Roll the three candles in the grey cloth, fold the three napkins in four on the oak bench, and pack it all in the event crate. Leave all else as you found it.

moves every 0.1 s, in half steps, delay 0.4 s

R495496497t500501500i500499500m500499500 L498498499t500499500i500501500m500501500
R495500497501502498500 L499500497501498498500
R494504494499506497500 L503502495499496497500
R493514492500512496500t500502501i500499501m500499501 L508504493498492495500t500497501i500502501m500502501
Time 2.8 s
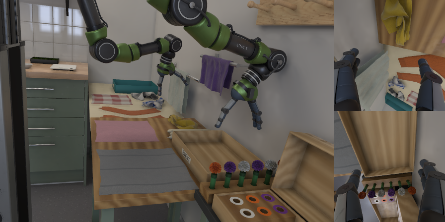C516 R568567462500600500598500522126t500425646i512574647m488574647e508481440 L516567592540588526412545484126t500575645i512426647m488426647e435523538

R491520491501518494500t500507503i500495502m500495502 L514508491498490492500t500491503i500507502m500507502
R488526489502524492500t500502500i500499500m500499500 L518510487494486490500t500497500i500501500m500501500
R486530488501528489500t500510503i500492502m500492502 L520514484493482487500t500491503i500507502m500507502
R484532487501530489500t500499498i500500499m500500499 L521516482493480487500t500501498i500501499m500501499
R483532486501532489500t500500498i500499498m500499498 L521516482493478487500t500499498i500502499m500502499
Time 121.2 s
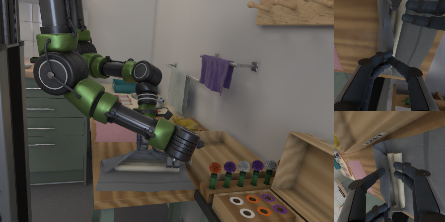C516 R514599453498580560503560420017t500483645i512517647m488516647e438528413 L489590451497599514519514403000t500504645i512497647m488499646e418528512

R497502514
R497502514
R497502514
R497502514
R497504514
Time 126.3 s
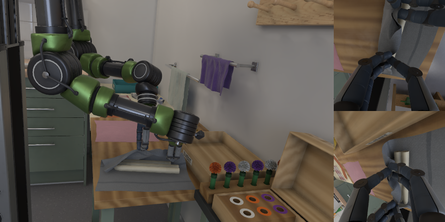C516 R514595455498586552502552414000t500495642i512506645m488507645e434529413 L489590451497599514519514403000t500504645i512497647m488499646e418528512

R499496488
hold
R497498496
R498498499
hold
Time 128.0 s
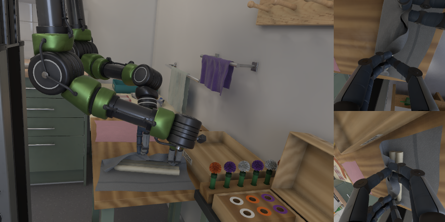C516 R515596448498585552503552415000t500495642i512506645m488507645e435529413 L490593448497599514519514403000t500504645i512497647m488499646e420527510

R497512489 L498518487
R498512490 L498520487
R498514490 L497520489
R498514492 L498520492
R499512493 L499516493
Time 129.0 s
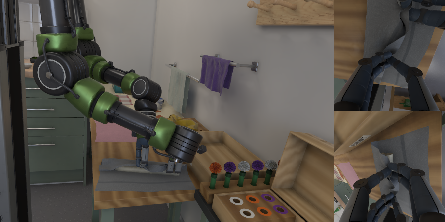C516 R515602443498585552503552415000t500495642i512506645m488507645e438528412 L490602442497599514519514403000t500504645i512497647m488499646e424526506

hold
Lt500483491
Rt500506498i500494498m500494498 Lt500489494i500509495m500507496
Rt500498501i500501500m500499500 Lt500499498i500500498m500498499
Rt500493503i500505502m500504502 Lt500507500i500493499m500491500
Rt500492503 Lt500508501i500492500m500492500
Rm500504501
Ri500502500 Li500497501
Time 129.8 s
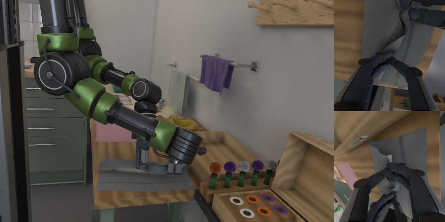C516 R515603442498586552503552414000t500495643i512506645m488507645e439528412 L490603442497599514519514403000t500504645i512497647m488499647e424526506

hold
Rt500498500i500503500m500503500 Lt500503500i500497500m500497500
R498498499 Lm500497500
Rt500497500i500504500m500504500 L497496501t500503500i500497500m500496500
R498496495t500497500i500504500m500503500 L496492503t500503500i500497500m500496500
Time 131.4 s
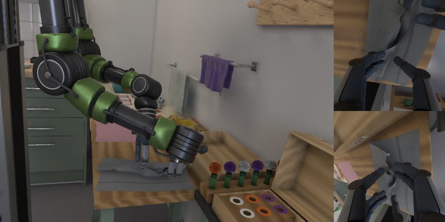C516 R515600439498586552503552415020t500481646i512518647m488518647e438528412 L490600443497599514519514403017t500518646i512483647m488484647e423526507

R500486484491498500500 L496484516478502495500
R499484481488498501500 L499482520471504496500t500499500i500501500m500501500
R496482478487496500500i500501500m500501500 L498484521466504495500
R497484476485494499500 L499486522463504494500t500495498i500503499m500503499
R498486474486494497500 L499490522463504494500t500498500i500502500m500502500
R498490474488494498500 L498494524463504494500t500496499i500503499m500502499
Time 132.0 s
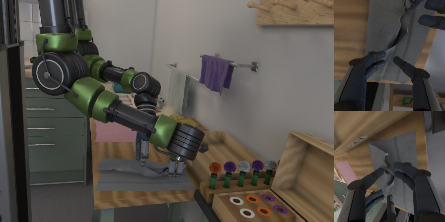C516 R515599437498587549504549413021t500480646i512518647m488518647e438529412 L490598444499600505518505402015t500517646i512484647m488484647e420527510

R496494473487496500500 L498498524463504494500t500500501i500502500m500501500
R495496475487496500500 L500500525463504494500t500497499i500503499m500503499
R495498475487494500500 L501502523463506494500t500500501i500501501m500501501
R494500474488494498500 L501502523463506494500t500497499i500502500m500501500
R496500473488494498500 L501502523462506495500t500500501i500501501m500501501
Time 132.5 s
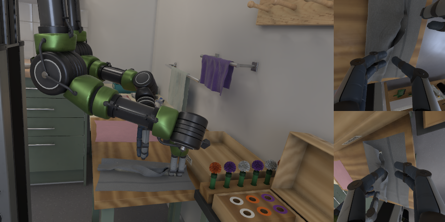C516 R515596432497592540507540409021t500480646i512519647m488519647e437529412 L490595448503598479515478403010t500513645i512487646m488487646e412529518

R495500472488494498500 L501502523463504496500t500497499i500502499m500502499
R495502472488492498500 L500504521463504496500t500501500i500500501m500499500
R495504472488492498500 L500504521463504496500i500501500m500501500
R494506474488492498500 L499504518462504495500i500499500m500499500
R492506473488492498500 L499506518463504496500t500497500i500502499m500502500
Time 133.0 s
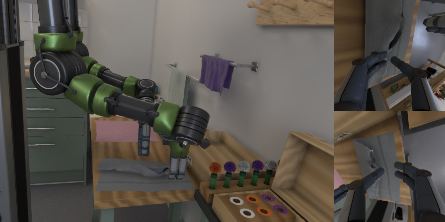C516 R514596426497595531511531406022t500480646i512519647m488519647e436529412 L491595452505587452509451413005t500511645i512489646m488488646e408529520

R492508473488492498500 L500508516463504496500t500499501i500501500
R492508473488492498500 L501510514465504497500t500498499i500503499m500502499
R493510476489494499500 L499510511469504499500t500501500i500500501m500501500
R494508481491496500500 L498508508476504498500
R495506488494496499500 L499504506482502499500t500501501m500500501
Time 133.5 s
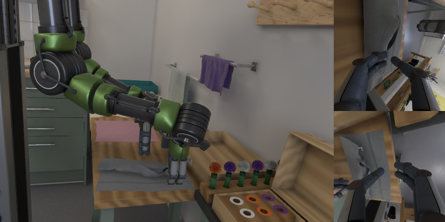C516 R514597419497598522517522404022t500480646i512519647m488519647e436529412 L491596456505570429505429430005t500511645i512490646m488489646e412529520

R497502494 L498502504
Li500500499
hold
hold
L498502499
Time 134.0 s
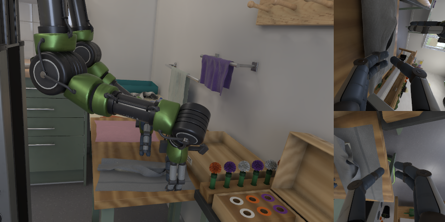C516 R512599414497599514522515403022t500480646i512519647m488519647e436529412 L491598458504553415502415447003t500511645i512490647m488491646e423527520

L498504499
L497508496
L498510495
L497512494
L498510495501500498500
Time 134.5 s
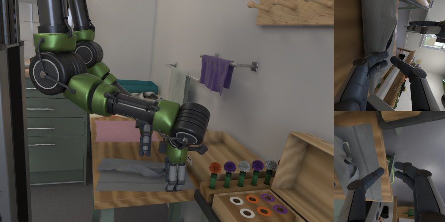C516 R512599414497599514522514404022t500480646i512519647m488519647e436529412 L491598458504551414503414449003t500511646i512490646m488491647e424527520

L497508496
L497506496
hold
L498502499
hold
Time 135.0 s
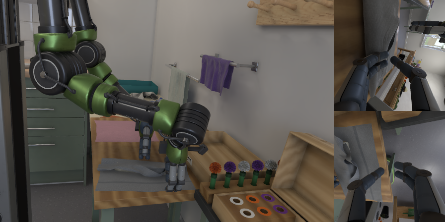C516 R512599414497599514522514404022t500480646i512519647m488519647e436529412 L491600457504551414503414449003t500511646i512490646m488491647e427526519

hold
hold
hold
L497500501
L497502501
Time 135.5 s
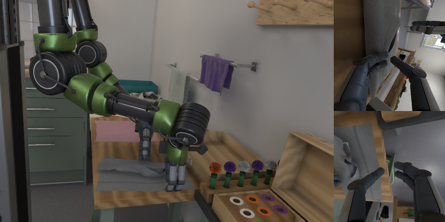C516 R512599414497599514522514404022t500480646i512519647m488519647e436529412 L491601457504552415502414448003t500511646i512490646m488491647e428526519

hold
L497502501
L499502502
L499504502
hold
L499502497
L498502492
L498502487
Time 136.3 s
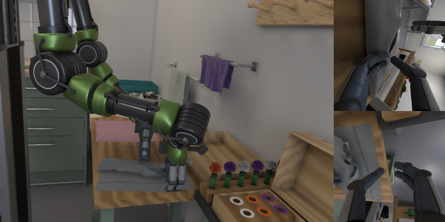C516 R512599414497599514522514404022t500480646i512519647m488519647e436529412 L491602457504552414502414448003t500511646i512490646m488491647e429526519

L499500486m500498501
L499500486i500499501m500497501
L499500486
L497502485m500496501
L498502483i500498501
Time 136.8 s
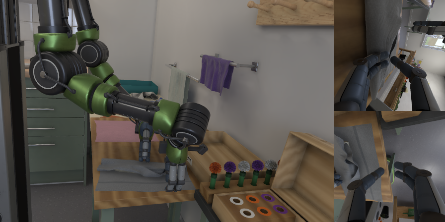C516 R512599414497599514522514404022t500480646i512519647m488519647e436529412 L491602456504552415502414448002t500511646i512491646m488492646e430526519

L498502483
L499500486m500495502
L497500485i500497502
L497500485m500494502
L498502483i500497501
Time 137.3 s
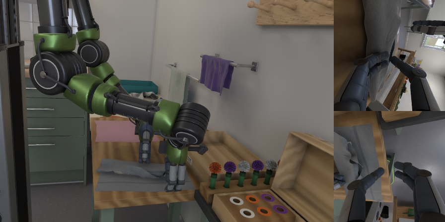C516 R512599414497599514522514404022t500480646i512519647m488519647e436529412 L492602453504552415502414448001t500511646i512492646m488493646e430525518

L500502484i500497501
L498500483
L498500483i500496501m500494502
L497500485
L499502486i500497500m500494501
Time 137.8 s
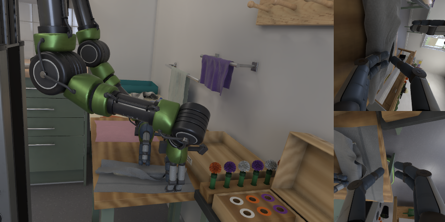C516 R512599414497599514522514404022t500480646i512519647m488519647e436529412 L492602450504552415502415448002t500511646i512491647m488492646e431525517

L497502485i500497500
L498502483
L498500483i500496501m500493502
L497500485
L497502485
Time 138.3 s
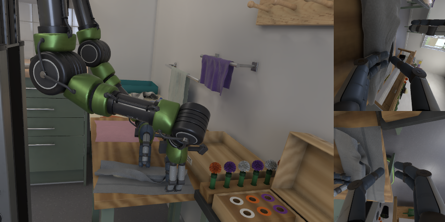C516 R512599414497599514522514404022t500480646i512519647m488519647e436529412 L492602447504552415502415448003t500511646i512491647m488491646e432525516

L497502485
L496502486m500494502
hold
hold
hold
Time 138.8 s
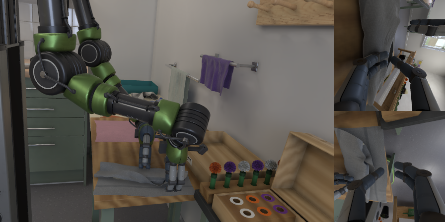C516 R512599414497599514522514404022t500480646i512519647m488519647e436529412 L492602443504552415502415448003t500511646i512490646m488490646e433525514

L496502498i500498501m500494503
Rt500499500 L496500498
L496494498
R497500501502502501500i500501500m500501500 L496484500i500498501
R496502500504502500500 L495474502m500495501
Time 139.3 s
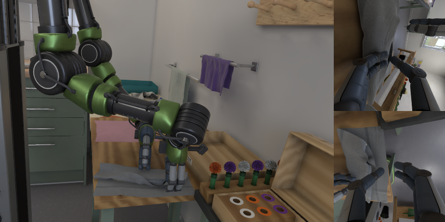C516 R512599414497599514522514404022t500480646i512519647m488519647e436529412 L492602442504552415502415448004t500511646i512490646m488490646e433525514

R495502502506504501500t500499500i500502500m500502500 L496468503t500501500i500500499m500498500
R495504502506504501500i500501500m500501500 L496472500504500500500m500503498
R494504503506504501500t500499500i500501500m500501500 L493482496509500500500t500502500i500499499m500503498
R495506502506504501500i500501500m500501500 L488490489518498501500i500499500
R495506502506504501500t500499500 L485492481526498503500t500503500i500498500m500500499
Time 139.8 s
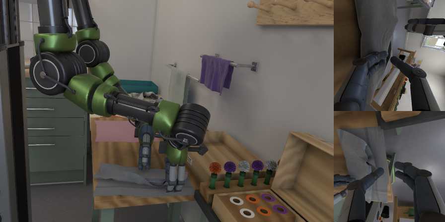C516 R512600414497599515522515404023t500479646i512519647m488519647e436529412 L492600442504552415502415448007t500511646i512488647m488485649e430526515

R495506502506504501500i500501500m500501500 L481494476535496503500t500502500
R495506502506504501500t500499500i500501500m500501500 L478492473539496503500t500503500i500497500m500498500
R495506502506504501500m500501500 L477492472542496502500m500498500
R496506503506504501500t500499500i500501500m500501500 L478492470544496503500t500503500i500497500m500497500
R496508503m500501500 L478494470544494503500
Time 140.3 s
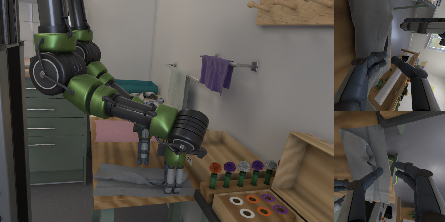C516 R511601414496598520518520404026t500478646i512521647m488521647e437529411 L491596440504560420503420440008t500513646i512488646m488488647e420528517

R496508503504502500500t500499500i500501500m500501500 L478496470541494504500t500502500i500498500m500497500
R496508503504502500500 L477498472539496503500i500498500
R496508503504502500500 L478498470539496503500t500503500i500497500m500497500
R496508503 L478500470543496505500t500502500
R498508504504500502500t500499500i500501500m500501500 L476504469545496506500t500503500i500497500m500497500
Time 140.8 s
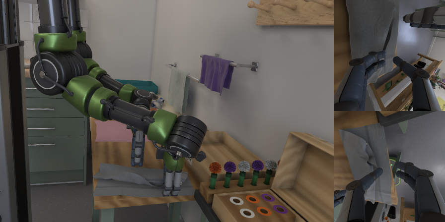C516 R511602415496597524515525404028t500477646i512522647m488522647e437529411 L486596434504582443507443418015t500517646i512484646m488485647e412529518

R499508502 L477508467545496506500
R499510502504500500500 L477510467543494505500t500502500i500498500m500498500
R496512503 L479512468538494505500
R496512503 L478516473532496504500m500499500
R496512503502500501500 L481518476523498503500
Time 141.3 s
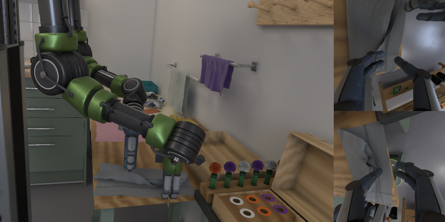C516 R510605415496596527514528405030t500476646i512523647m488523647e438528411 L481596428503596472511472405022t500520646i512481646m488481647e413528515

R498512504 L484522480515498501500
R498512504 L486530483509500500500
R498510504 L491536488504500500500
R499508502 L493534492
L496526495
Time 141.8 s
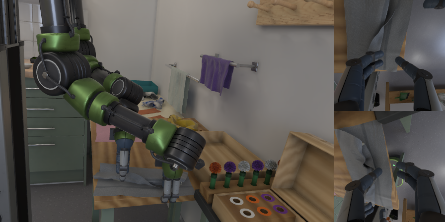C516 R510607415495595529514530406031t500475646i512523647m488524647e439528410 L477600422500600499515499401025t500522646i512479646m488479647e420526505

R497502501 L496514498
hold
hold
hold
R499500502 L499500502
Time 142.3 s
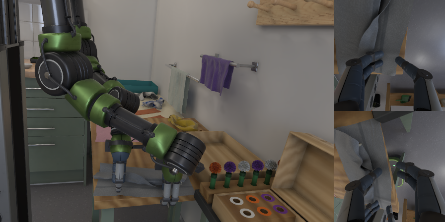C516 R510610416495595530514530406031t500475646i512523647m488524647e441528410 L475607419499600503515504401026t500522646i512479647m488479647e422525500

R499502502
R499506502
R497510501
R497510501
R497508501
R497508501
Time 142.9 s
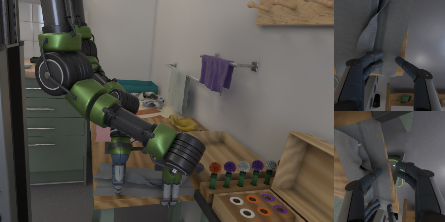C516 R510610416495595530514530406031t500475646i512523647m488524647e441528410 L475608419499600503515503401026t500522646i512479647m488479647e422525500

R499506502500500500500
hold
R498504504
R496502503t500500499
R497504501
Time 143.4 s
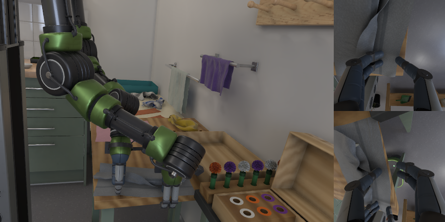C516 R510612416495595530514531406032t500475646i512523647m488524647e442528409 L475608419499600503515503401026t500522646i512479647m488479647e422525500

R497504496
R498502495t500501500
R498502495
R498502495
R499502493t500503501
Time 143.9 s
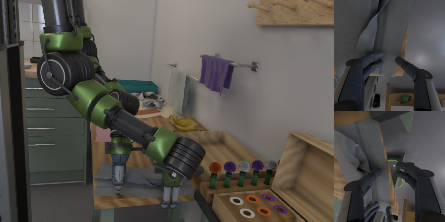C516 R510612416495595531514531406032t500474645i512523647m488524647e442528409 L475608419499600503515503401026t500522646i512479647m488479647e423525500

R499504493t500504501
R499504493t500505500
R499504493t500506499
R499504493t500507499
R499504493t500508499
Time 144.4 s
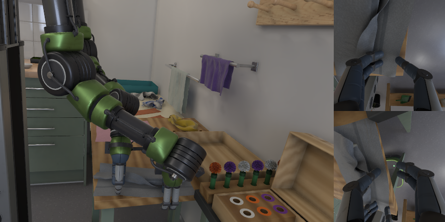C516 R511612414495595531514531406034t500472646i512523647m488524647e443528409 L475608419499600503515503401026t500522646i512479646m488479647e422525500

R499504493
Rt500508498
Rt500508498
R497504501t500508498
hold
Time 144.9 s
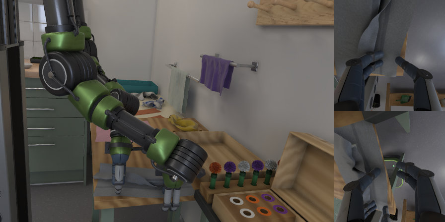C516 R511612413495595531514531406034t500472646i512523647m488524647e444528408 L475608419499600503515503401026t500522646i512479647m488479647e423525500

hold
R496506500509500500500t500504499i500497499m500497499
R496510500521500502500t500506498i500494498m500495498
R496510503529500504500t500502500i500498500m500498500
R495510504531500505500t500507498i500496499m500496499
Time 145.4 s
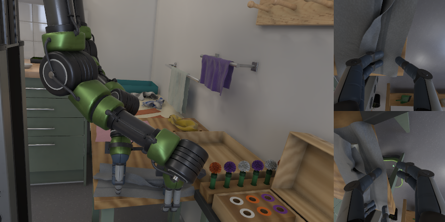C516 R511612412495595531514531406032t500475645i512523647m488524647e444528408 L475608419499600503515503401026t500522646i512479647m488479647e423525500

R497506505527500505500t500499501i500501501m500501501
R496504507523500503500t500504499i500497499m500497499
R495500509514500503500t500501501i500498501m500499501
R495498509508500502500t500502501i500496500m500496500
R495496509t500502502i500497501m500497501
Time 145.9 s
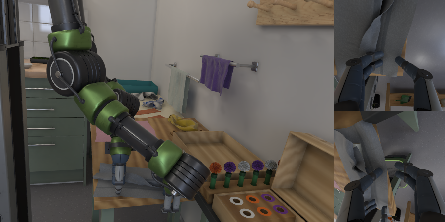C516 R511613413493589545514546412026t500477644i512520646m488520646e451526404 L475608419499600503515503401026t500522646i512479647m488479647e423525500

R496496507t500503501i500496500m500496500
R496496507t500504500i500496500m500496500
R497494505t500504500i500496500m500495500
R497492505498500499500t500504500i500497500
R497492505496500498500t500504500i500497500m500496500
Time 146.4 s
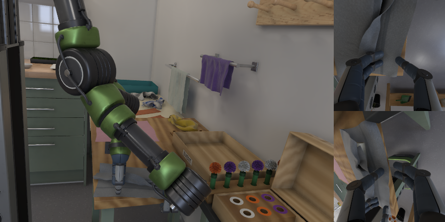C516 R511613414491583555513556418018t500481645i512516647m488517646e456524400 L475608419499600503515503401026t500522646i512479647m488479647e422525500

R497490505494500499500i500499500m500499500
R497490505494500499500t500506498i500494498m500495498
Rt500512495i500490496m500490496
R498494504t500515493i500487495m500487495
R498496504i500490496
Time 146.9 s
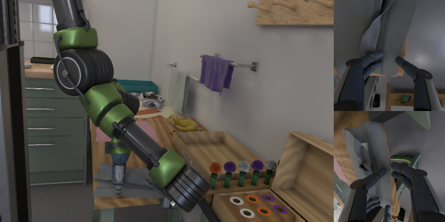C516 R511612415492584554513555417008t500486645i512511647m488511647e454525402 L475608419499600503515503401026t500522646i512479647m488479647e422525500

Rm500491496
Rt500510495
hold
hold
L497502501
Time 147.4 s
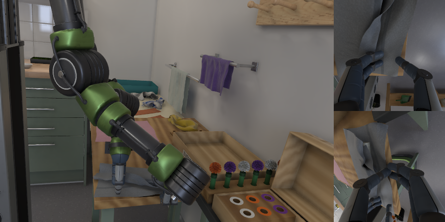C516 R510610416492585552513553416000t500494642i512504644m488505645e451526403 L475608419499600503515503401026t500522646i512479647m488479647e422525500

L497506501
L498512499
L498514499
L498512499
L497512501
L498508504t500503501
hold
L498506504t500505501
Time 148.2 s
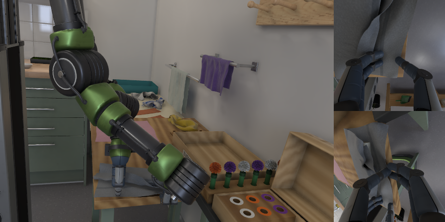C516 R510610416492585552513553416000t500494642i512504644m488505645e451526403 L475609419499600503515503401025t500521645i512479647m488479647e423525499

hold
L498504504t500505502
Lt500506502
hold
Lt500506502
hold
Lt500506502
Lt500506502
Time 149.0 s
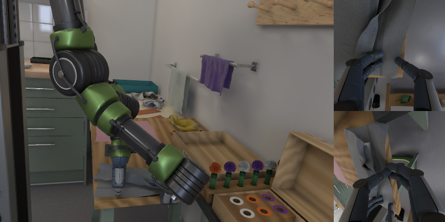C516 R510610416492585552513553416000t500494642i512504644m488505645e452526403 L476609418499600503515503401024t500521645i512479646m488479647e423524499

hold
Lt500503501
L496504503
Lt500499500i500502500m500502500
L495504504t500495499i500505499m500505499
Lt500491497i500507498m500508498
Lt500491497i500507498
L497504505m500505499
Lt500499501i500502500m500502500
L498502504t500502502i500499501m500500501
L497504501t500503502m500498501
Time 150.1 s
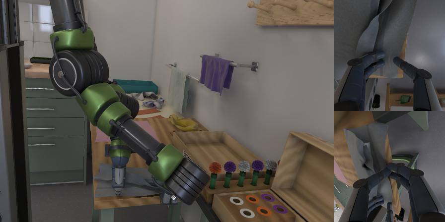C516 R511610416492585552513553416000t500494642i512504644m488505645e451526403 L475610419500600503515503401014t500515643i512484645m488485645e423525499

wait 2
Lt500504502i500498501
L498504504t500505502i500497501m500497501
hold
L497504505t500506502i500497501m500497501
Lt500505502i500498501m500498501
hold
L495506504t500500501i500501500m500501500
Lt500497499i500504499m500504499
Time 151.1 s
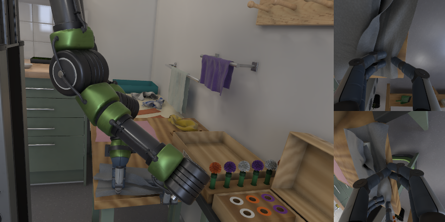C516 R510610416492585552513553416000t500494642i512504644m488505645e451526403 L475610419500600503515503401010t500513643i512485645m488486645e423525499

L495504504t500493498i500507498m500507498
Lt500492497i500508498m500508498
L497504505t500491497i500507498m500508498
hold
Lt500499501i500501500m500501500
L496504503t500503502i500499501m500499501
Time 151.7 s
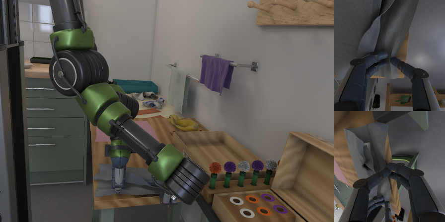C516 R510610416492585552513553416000t500494642i512504644m488505645e451526403 L475610419500600503515503401003t500509642i512489644m488489645e423525499

Lt500504503i500498502m500498502
Lt500505503i500497502m500497502
hold
Lt500506503i500496502m500496502
L497506505t500506503m500496502
L496506507t500507503i500496502m500495502
L496506507t500504502i500498501m500498501
L496504507t500499500i500501500m500501500
L496504507t500494497i500505498m500506498
L496506507t500489494i500509496m500510496
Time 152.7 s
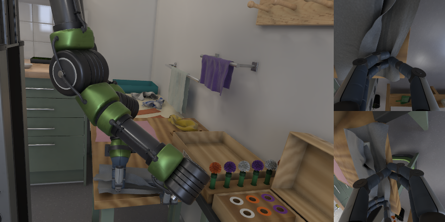C516 R510610416492585552513553416000t500494642i512504644m488505645e451526403 L475610420500600503515503401000t500507643i512492645m488493645e423525500

Lt500490495i500509496
hold
Lt500493497i500506498
L496504503
hold
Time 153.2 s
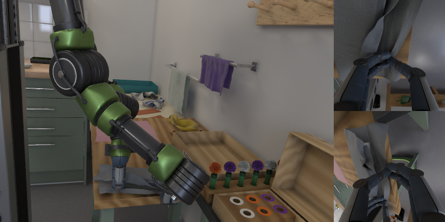C516 R511610416492585552513553416000t500494642i512504644m488505645e451526403 L475610421499600503515503401000t500504641i512495644m488495644e422525500

Lt500493497m500506498
hold
Li500506498
hold
Lt500492497m500507498
R498498504
R498494504498500499500 L496502503i500507497m500507497
R497490505496500500500 L495498504t500492496
R497486505 L494494506m500508497
R498482508494502499500 L496488507
R497478510494502499500 L496484507
R498476512492500498500 L495482509t500491496i500508497
